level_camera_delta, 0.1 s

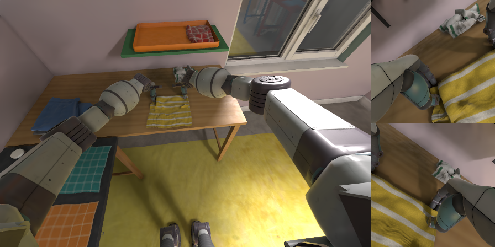R -9 728 786, -1 100 -2, -11 2 99, 24, tips 21 37 152, 30 81 154, 6 82 154. L -237 728 761, 0 100 -1, 10 -1 -99, 29, tips 21 -34 153, 30 -84 154, 6 -83 154. Base. Head -6 54. Camera 749, 0 81 58, 100 0 0

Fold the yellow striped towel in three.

R500504501500500500502t500497500i500500500m500500500 L500503502501500500497t500496499i500502500m500502499 B500500500 E500500
